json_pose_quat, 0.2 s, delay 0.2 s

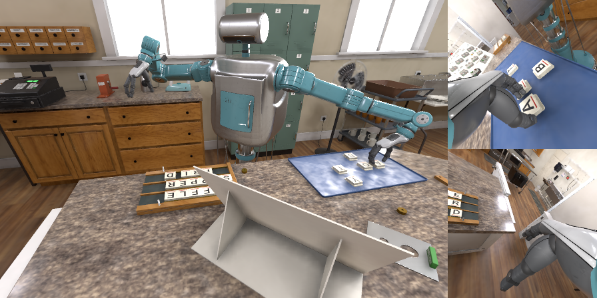R 421 -342 314, 0 0 -100, 100 0 0, 96, tips 15 -12 123, 21 106 124, 4 106 125. L -88 655 34, 2 -2 -100, -72 69 -3, 51, tips 15 -14 125, 21 -79 126, 4 -80 126. Base. Camera 996 546 542, -71 -51 -48, -58 81 -1
{"right": {"position": [0.421, -0.342, 0.314], "rotation": [0.001, 0.707, 0.707, 0.001], "gripper": 0.096, "thumb": [0.015, -0.012, 0.123], "index": [0.021, 0.106, 0.124], "middle": [0.004, 0.106, 0.125]}, "left": {"position": [-0.088, 0.655, 0.034], "rotation": [0.006, -0.393, 0.920, -0.012], "gripper": 0.051, "thumb": [0.015, -0.014, 0.125], "index": [0.021, -0.079, 0.126], "middle": [0.004, -0.080, 0.126]}, "base": [0.000, 0.000, 0.000]}

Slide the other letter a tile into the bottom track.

{"left": {"position": [-0.088, 0.655, 0.019], "rotation": [0.006, -0.393, 0.920, -0.011], "gripper": 0.027, "thumb": [0.015, -0.021, 0.125], "index": [0.021, -0.072, 0.126], "middle": [0.004, -0.073, 0.125]}}
